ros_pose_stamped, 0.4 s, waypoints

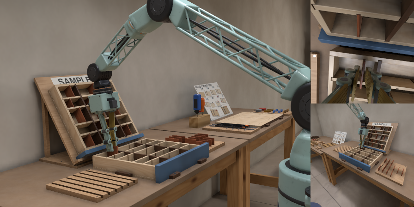R 932 -102 89, -16 0 -99, 2 -100 0, 16. Camera -177 1108 477, 58 -81 -12, -82 -58 -2
pose: {position: {x: 0.9320, y: -0.1020, z: 0.0892}, orientation: {x: -0.997, y: -0.011, z: 0.083, w: 0.000}}
gripper: {position: 0.0160}

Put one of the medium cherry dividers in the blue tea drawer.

pose: {position: {x: 0.9310, y: -0.1026, z: 0.0882}, orientation: {x: -0.998, y: -0.011, z: 0.061, w: 0.000}}
gripper: {position: 0.0000}
